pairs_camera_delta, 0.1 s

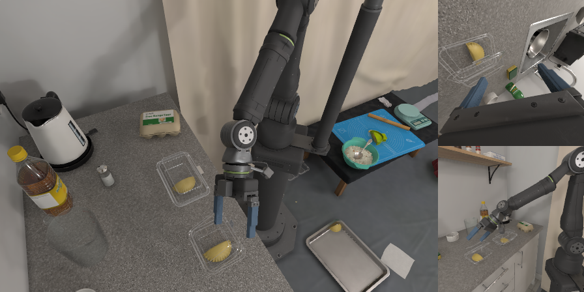R 36 196 707, -5 100 2, 63 5 -78, 110. Camera 818, -1 -66 -75

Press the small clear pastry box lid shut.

position x=+10 y=+23 z=+13 rotation rx=+6.5 ry=+0.4 rz=+5.0
